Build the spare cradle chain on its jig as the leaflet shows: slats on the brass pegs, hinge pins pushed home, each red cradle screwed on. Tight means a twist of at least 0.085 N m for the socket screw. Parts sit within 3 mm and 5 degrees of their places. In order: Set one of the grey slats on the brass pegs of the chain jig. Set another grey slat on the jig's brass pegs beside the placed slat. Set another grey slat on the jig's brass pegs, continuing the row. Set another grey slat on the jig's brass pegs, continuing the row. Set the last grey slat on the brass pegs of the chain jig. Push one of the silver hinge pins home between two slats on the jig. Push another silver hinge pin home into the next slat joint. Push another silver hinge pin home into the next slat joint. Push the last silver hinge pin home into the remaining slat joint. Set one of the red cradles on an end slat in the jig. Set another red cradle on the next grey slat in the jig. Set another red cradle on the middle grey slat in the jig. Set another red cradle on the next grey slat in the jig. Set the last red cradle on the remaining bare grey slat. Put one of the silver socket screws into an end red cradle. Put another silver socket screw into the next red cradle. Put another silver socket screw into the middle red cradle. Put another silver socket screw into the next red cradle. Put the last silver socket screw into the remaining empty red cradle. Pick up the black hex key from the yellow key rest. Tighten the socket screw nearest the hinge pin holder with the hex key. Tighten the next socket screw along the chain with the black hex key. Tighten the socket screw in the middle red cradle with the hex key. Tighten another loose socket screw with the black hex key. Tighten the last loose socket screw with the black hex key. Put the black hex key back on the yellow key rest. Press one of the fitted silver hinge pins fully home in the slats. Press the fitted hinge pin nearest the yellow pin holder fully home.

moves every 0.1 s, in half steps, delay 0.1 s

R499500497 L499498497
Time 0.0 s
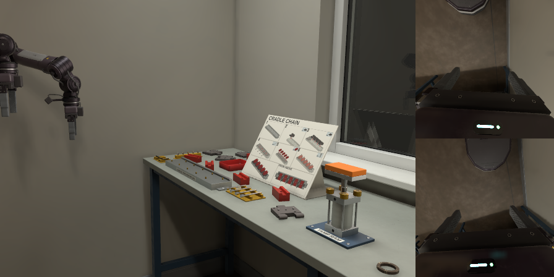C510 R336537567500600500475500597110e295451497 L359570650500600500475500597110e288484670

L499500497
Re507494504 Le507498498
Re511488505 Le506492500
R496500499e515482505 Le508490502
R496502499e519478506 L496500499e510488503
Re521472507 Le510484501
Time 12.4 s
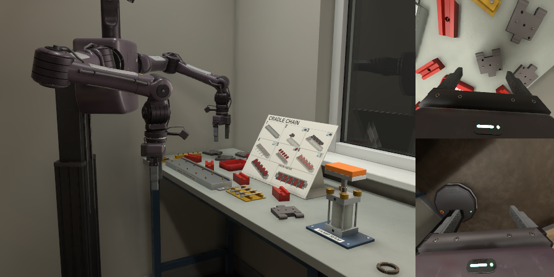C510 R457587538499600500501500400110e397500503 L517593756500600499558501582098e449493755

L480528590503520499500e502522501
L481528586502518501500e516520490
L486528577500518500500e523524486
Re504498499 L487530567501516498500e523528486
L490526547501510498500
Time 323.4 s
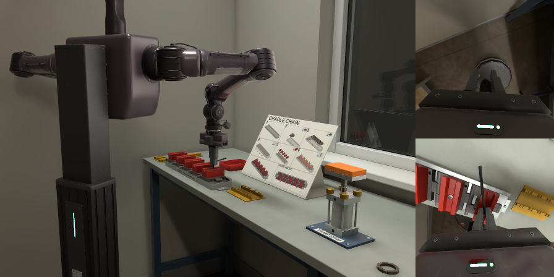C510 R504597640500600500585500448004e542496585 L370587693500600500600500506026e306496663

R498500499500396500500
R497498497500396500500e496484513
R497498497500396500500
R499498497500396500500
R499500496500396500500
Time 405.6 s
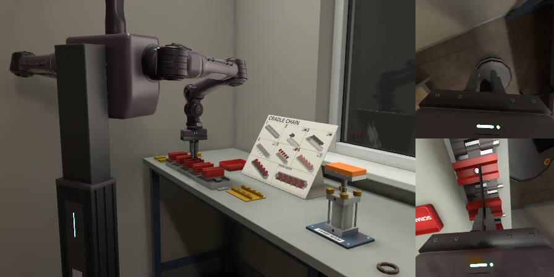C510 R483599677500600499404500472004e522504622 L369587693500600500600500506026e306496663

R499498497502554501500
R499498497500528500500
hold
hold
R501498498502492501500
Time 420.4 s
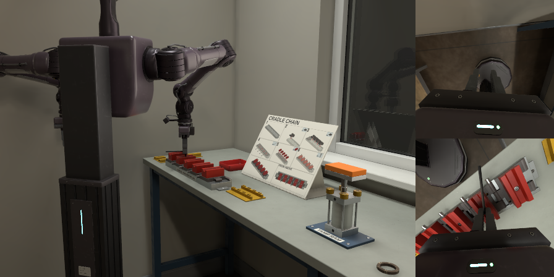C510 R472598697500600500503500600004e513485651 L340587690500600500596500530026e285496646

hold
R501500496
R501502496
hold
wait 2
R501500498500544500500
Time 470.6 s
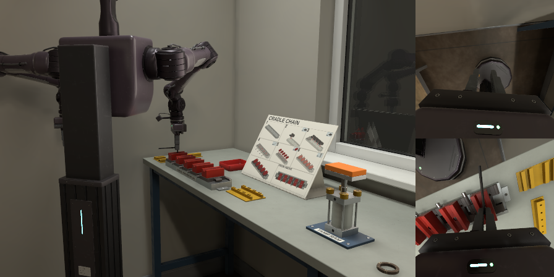C510 R461597717499600500480500598004e494486662 L340587690500600500596500530026e285496646

R503500499
R503502499
R501504496
R501506496
R501506496
hold
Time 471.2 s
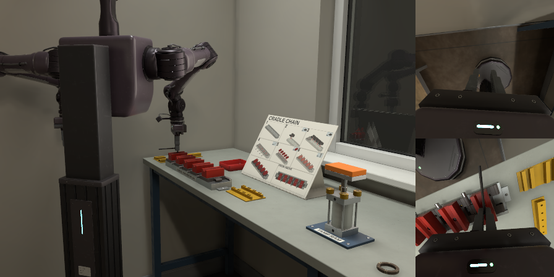C510 R461598717500600500480500598004e494487663 L340587690500600500596500530026e285496646

hold
hold
R501498498500544500500
R503498499500588500500
R502498501502604501500
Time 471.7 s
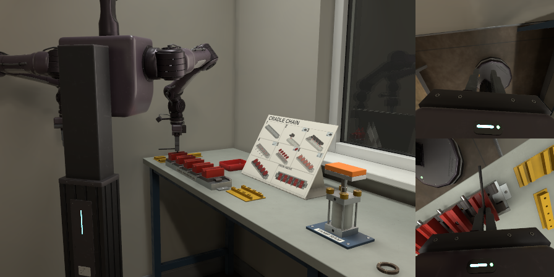C510 R461598717500600500494500600004e495488662 L339587690500600500596500530026e285496646

R502498501502604501500
R503498499500604500500
R503498499500604500500
R503498499500604500500
R503498499500604500500
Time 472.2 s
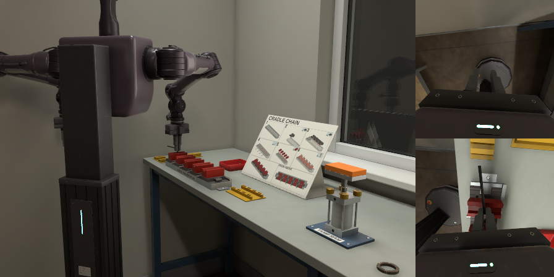C510 R462598717500600500586500552004e499496661 L340587690500600500596500530026e285496646

R503498497500604500500
R503498497502604501500
R503498497502604501500e499508502
R501498496500604500500e492498506
R501498496500604500500e495500503
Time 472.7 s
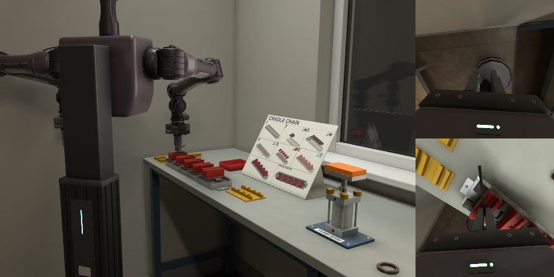C510 R462598717500600500590500456004e501502660 L340587689500600500596500530026e285496646

R501498496500604500500e495498503
R501498496500604500500e495502503
R501498496500606500500e496498501
R501498496500606500500e495502503
R501498496500604500500e495502503
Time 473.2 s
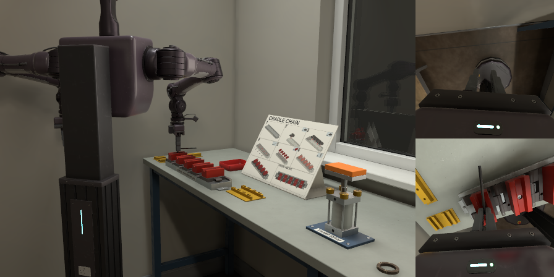C510 R463599717501600500521500402004e501502660 L340587690500600500596500530026e285496646

R499500496500604500500e496498501
R499498496502604501500e500500500
R499498496502604501500e500500500
R499498496500604500500e495502503
R499498497500606500500e492504506
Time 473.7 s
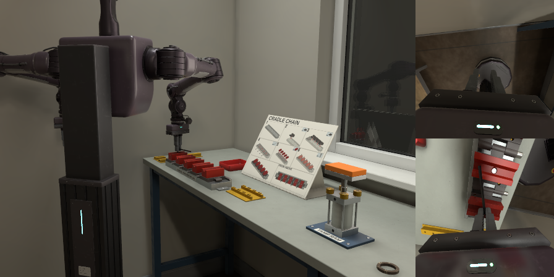C510 R462599716500600500423500436004e501502660 L340586690500600500596500530026e285496646

R499498497500606500500e495504503
R499498497502604501500e497502501
R499498497502600501500
R499498497502578501500
R501498498499552502500
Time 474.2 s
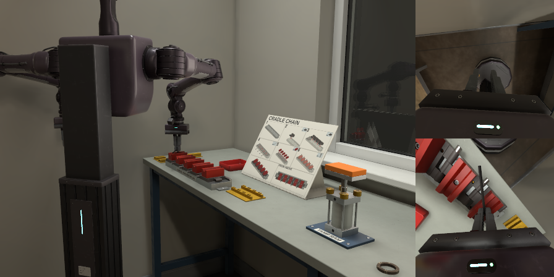C510 R462599716500600499404501527004e501503660 L340587690500600500596500530026e285496646

R501492498499526502500
R501486498500500500500
R501486496502456501500e499478504
R504494495500416500500e494472505
R505498497500398500500
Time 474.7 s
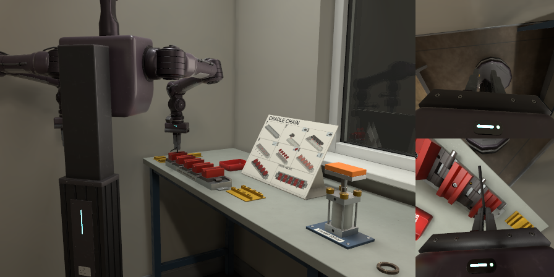C510 R462597716500600500402500520004e501503659 L339587690500600500596500530026e285496646

R503500499500396500500
R503500499500396500500e486474506
R503498497500396500500
R503496499500396500500
R503498499500396500500
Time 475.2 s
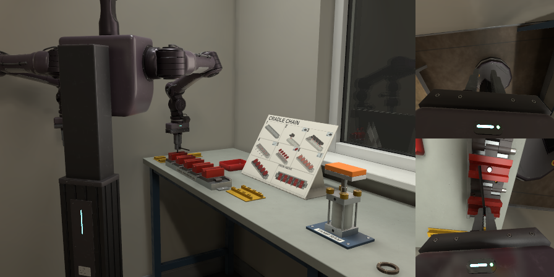C510 R462597716500600499423500436004e499496661 L340587690500600500596500530026e285495646

R503500499500396500500
R503500499500396500500
R503498499500396500500
R500498500500396500500
R500498500499396502500e486486504
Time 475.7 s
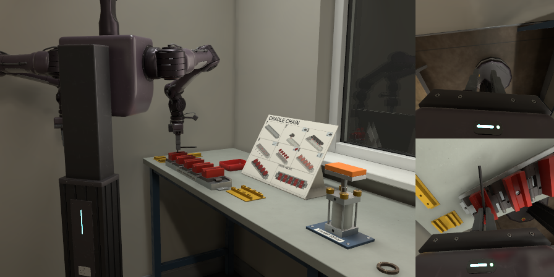C510 R463597717501600500522499402004e496489662 L340587690500600500596500530026e285495646

R501498498499396502500e497502501
R501498498502396501500e497506501
R501500498502396501500e495504503
R499498497500396500500e495504503
R498498499500396500500e495502503
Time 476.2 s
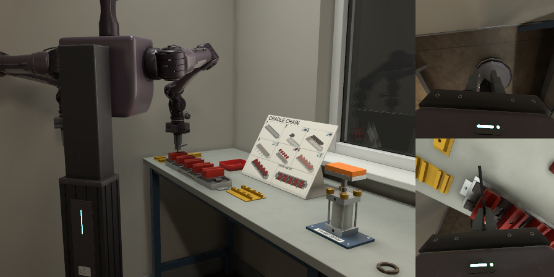C510 R462597717500600500594500465004e496488662 L340586690500600500596500530026e285496646

R499498497500396500500e497500501
R499498497500396500500e495502503
R499500496500396500500e495504503
R499500496500396500500e497502501
R501498496499396502500e497500501
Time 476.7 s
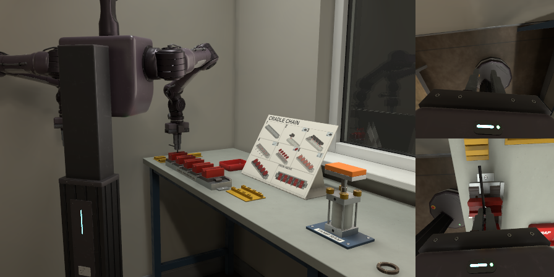C510 R462597717500600500580500559004e495488662 L340587690500600500596500530026e285496646

R499498496499396502500e497502501
R499498496500396500500e497500501
R501498496500400500500e495504503
R501498496500422500500
R501500496500448500500
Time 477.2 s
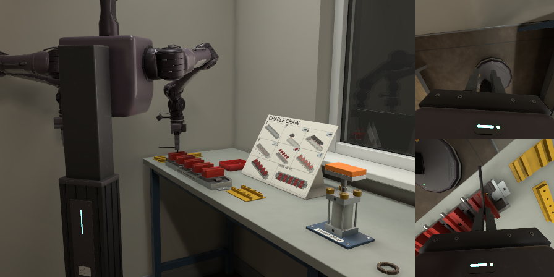C510 R461597717500600500505500600004e495487662 L340587690500600500596500530026e285496646

R501498496502474501500
R501498496
R503498497500500500500
hold
R501500498
hold
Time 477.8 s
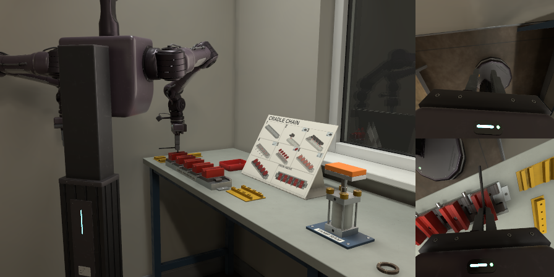C510 R462597717500600500481500598004e495486662 L340587689500600500596500530026e285496646

R499502497
R501504498
R501504496
R501504496
R501506496
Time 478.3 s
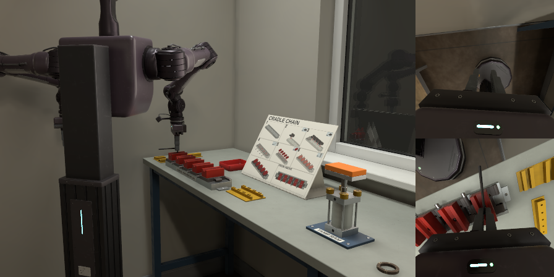C510 R461598717500600500481500598004e494487663 L340587690500600500596500530026e285496646

hold
hold
R501500498500544500500
R500500500500588500500
R502498501502604501500
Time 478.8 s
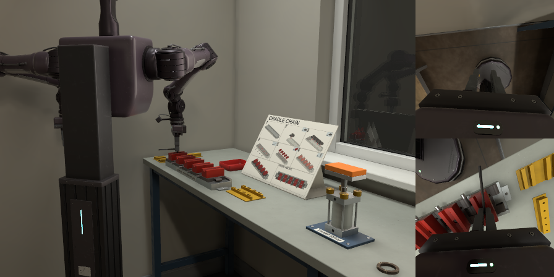C510 R461599717500600500494500600004e495488663 L339587689500600500596500530026e285496646

R502498501502604501500
R503498499501604503500
R503498499500604500500
R503498499500604500500
R503500499500604500500
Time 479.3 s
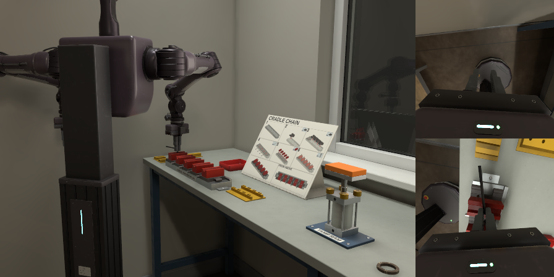C510 R462599717500600500574500567004e499497661 L340587690500600500596500530026e285496646

R503500499502604501500
R503498497502604501500
R503498497500604500500e498512499
R501500496500604500500e492500504
R501500496500604500500e496496501
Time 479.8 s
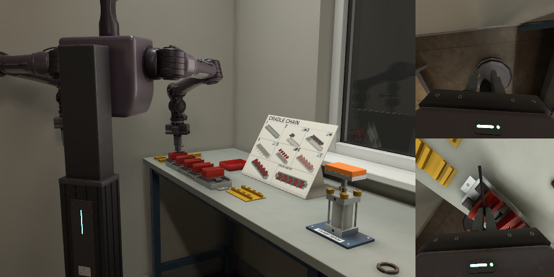C510 R462599717500600500594500465004e501503660 L340587689500600500596500530026e285496646

R501500496502604501500e497500503
R501498496500604500500e495502503
R501498496500604500500e496500501
R499498496500604500500e496500501
R499498496502604501500e497500503
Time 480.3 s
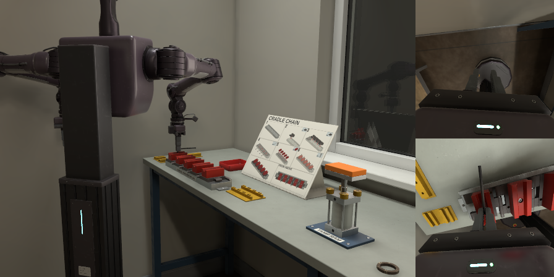C510 R463599717501600500521499402004e500502660 L340586690500600500596500530026e285496646

R499500496502604501500e497498501
R499500496502604501500e497502501
R499498497499604502500e495498503
R499498497499604502500e494504505
R499498497500604500500e495504503
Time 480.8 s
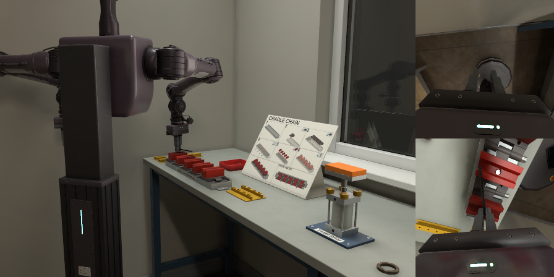C510 R462599716501600499430500429004e500502660 L340587689500600500596500530026e285496646

R497500497502604501500e497502501
R499500497502604501500e501504498
R499500497502600501500
R499498497500578500500
R499498497499552502500
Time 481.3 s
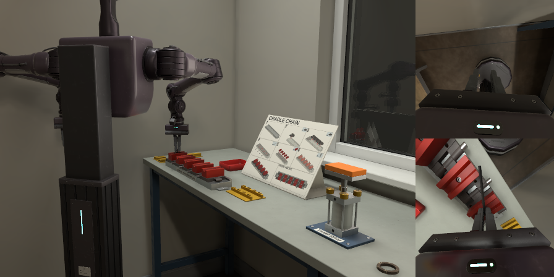C510 R462599716500600500402501519004e501504660 L340587689500600500596500530026e285496646

R501492498501526503500e499498502
R501486498502500501500
R503486499500456500500
R504496495500416500500
R503498497500400500500
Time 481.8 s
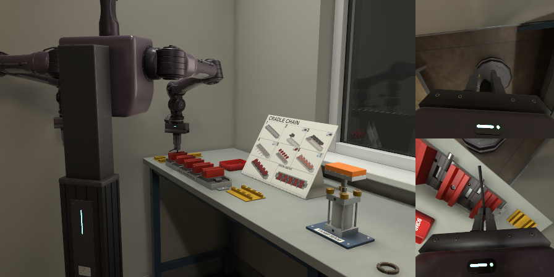C510 R462597716500600500406500535004e501503660 L340587690500600500596500530026e285496646

R505498497500396500500e489474507
R503498499500396500500
R503498497500396500500
R503498497500396500500
R504498499500396500500
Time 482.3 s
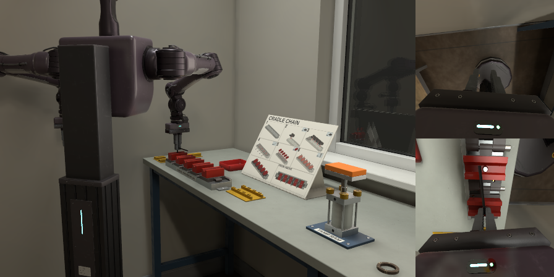C510 R462597716500600499423500436004e500496661 L340587690500600500596500530026e285496646

R502500501500396500500
R500500500500396500500
R501498498500396500500e481472507
R503498499500396500500
R503498499500396500500e491490503
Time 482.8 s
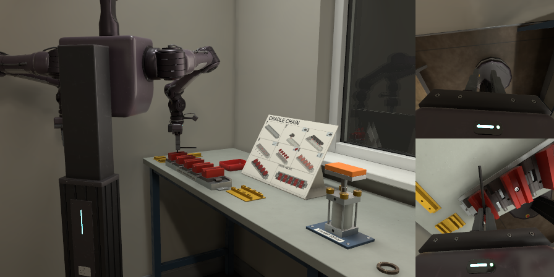C510 R462597717501600500512500401004e496490662 L340587690500600500596500530026e285496646

R501498498499396502500e497502501
R500500500499396502500e495504503
R500500500502396501500e495504503
R499498497502396501500e497502501
R499498497500396500500e497502501
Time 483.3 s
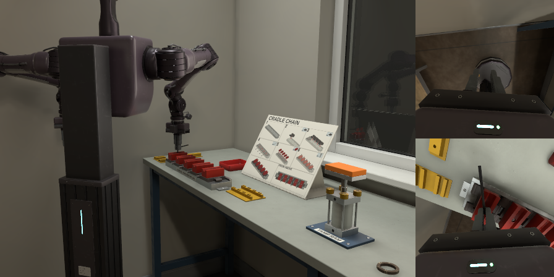C510 R462597717500600500585500447004e495488662 L340587690500600500596500530026e285496646

R499498497500396500500e495502503
R499498497500396500500e495502503
R499498496500396500500e497502501
R499500496500396500500e497504501
R499498496500396500500e495502503
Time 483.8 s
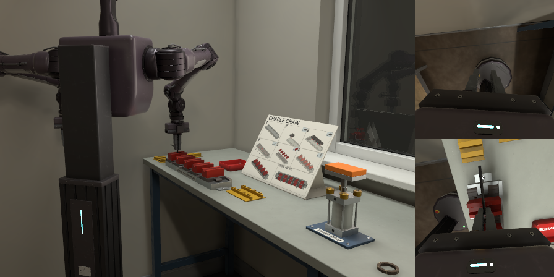C510 R462597717500600500590500543004e495488662 L340587690500600500596500530026e285496646

R499498496500394500500e497502501
R499498496500394500500e497502501
R501500496500400500500e495504503
R501498496499422502500
R502500494499450502500
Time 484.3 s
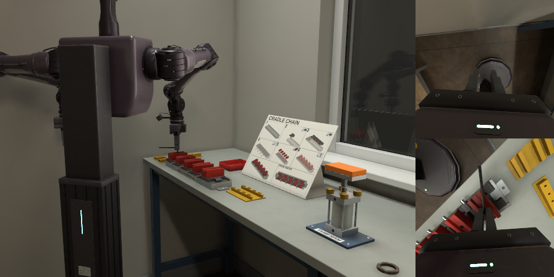C510 R461597717500600500504500600004e495488662 L340586690500600500596500530026e285496646

R501498496500474500500
hold
hold
hold
R503500499
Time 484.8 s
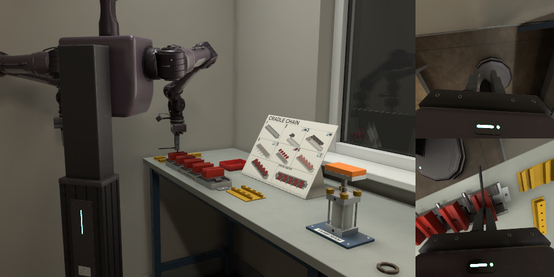C510 R461597717500600500480500598004e494486662 L339587690500600500596500530026e285496646

R503502499
R503504499
R501504496
R501504496
R501508496
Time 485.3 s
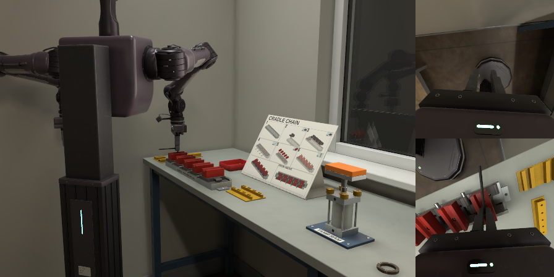C510 R461598717500600500480500598004e494487663 L340587690500600500596500530026e285496646

hold
hold
hold
R501502496
R501496496
R501494496
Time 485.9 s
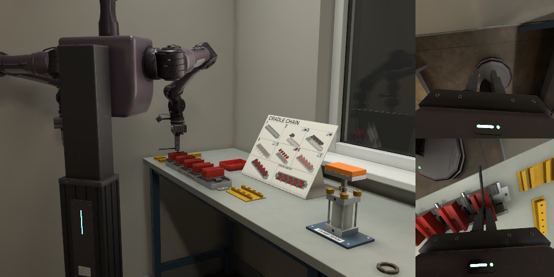C510 R461598717500600500480500598004e494487663 L340587690500600500596500530026e285496646

hold
R500498494
R501502496
R501504498
R501504498
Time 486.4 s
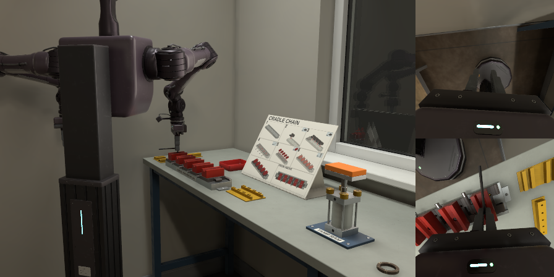C510 R461598717500600500480500598004e494487662 L339586689500600500596500530026e285496646

hold
hold
R501504496
hold
R503502499
hold
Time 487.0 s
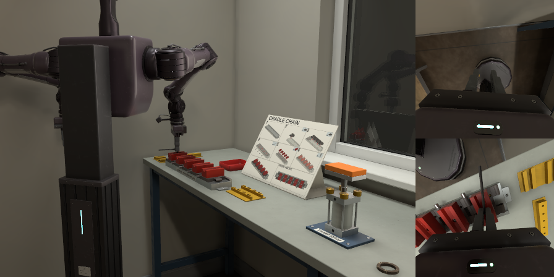C510 R461599717500600500480500598004e494487663 L340587690500600500596500530026e285496646

hold
R501500498502544501500
R502500501500590500500
R502500501500604500500
R502500501500604500500
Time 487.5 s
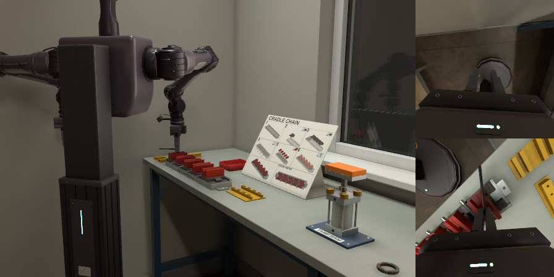C510 R461599717499600499523501597004e496490662 L340587689500600500596500530026e285496646

R503500499502604501500
R503498499502604501500
R503500499500604500500
R503500499500604500500
R503500499500606500500
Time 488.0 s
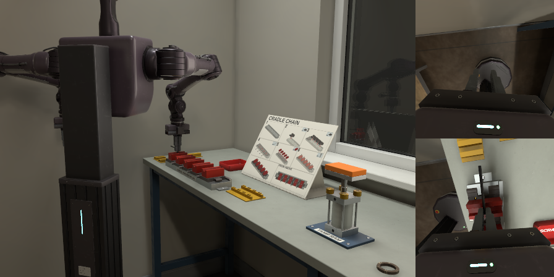C510 R462599717500600500594500533004e499499661 L340587689500600500596500530026e285496646

R503500497500606500500
R503500497500604500500e498508499
R503500497500604500500e495498503
R503500497501604498500e492500504
R501500496501604498500e492500504
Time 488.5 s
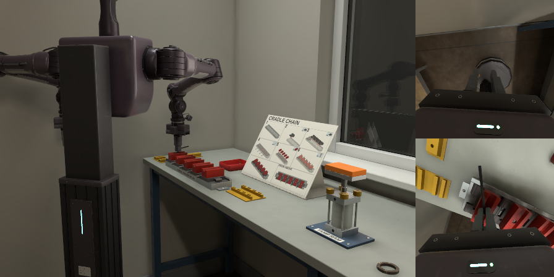C510 R462599717500600500579500438004e500503660 L340587689500600500596500530026e285496646

R501500496502604501500e497500503
R501500496502604501500e497502503
R501500496500604500500e496500501
R501500496500604500500e495502503
R499500496500604500500e495500503
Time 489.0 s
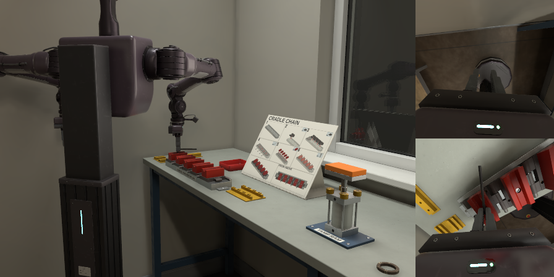C510 R463599717501600500491500400004e500502660 L340587689500600500596500530026e285496646

R499500496502604501500e497500503
R499500496502604501500e497498503
R499498497502604501500
R499500497500604500500e496504501
R499500497499606502500e495502503
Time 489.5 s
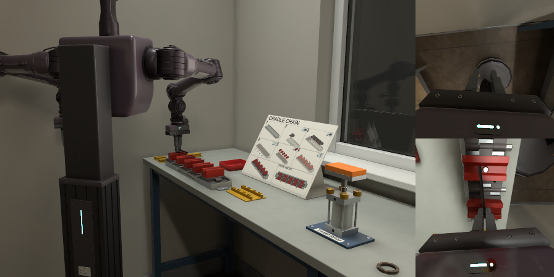C510 R462599716501600499412500453004e501503660 L340587689500600500596500530026e285496646

R499500497502606501500e497500501
R499500497502600501500
R500500500500578500500
R500500500500552500500
R501500498502526501500
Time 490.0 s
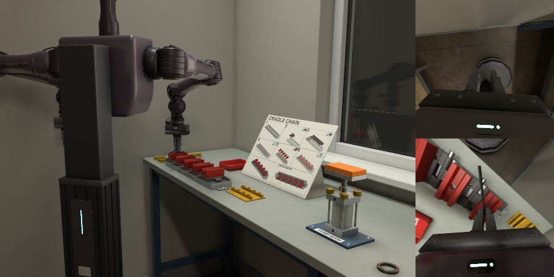C510 R462599716500600498407501536004e501504660 L340587689500600500596500530026e285496646

hold
hold
R501500498500518500500
R501500498500534500500
R501500498503532499500
